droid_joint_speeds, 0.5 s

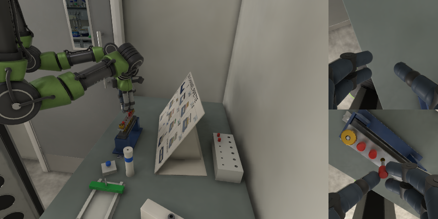R joints -10 -16 119 39 -93 108, 355 -106 164, -1 -1 -100, -4 -100 1, 5, tips 0 -12 145, 12 12 146, -12 9 146. L joints -13 -6 103 26 -71 118, 465 109 119, 11 13 -99, 37 -93 -8, 26, tips 0 22 145, 12 -21 147, -12 -21 147. Torso joints 826. Base. Camera 68 -754 533, 53 70 -47, 80 -60 2

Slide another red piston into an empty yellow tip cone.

[-0.02, 0.00, -0.08, -0.04, 0.06, -0.02, 0.97, 0.000, 0.000, 0.000, 0.000, 0.000, 0.000, 0.000, 0.000, 0.000, 0.00, 0.00, 0.00, 0.00, 0.00, 0.00, 0.79, 0.000, 0.000, 0.000, 0.000, 0.000, 0.000, 0.000, 0.000, 0.000, 0.000, 0.000, 0.000, 0.000]
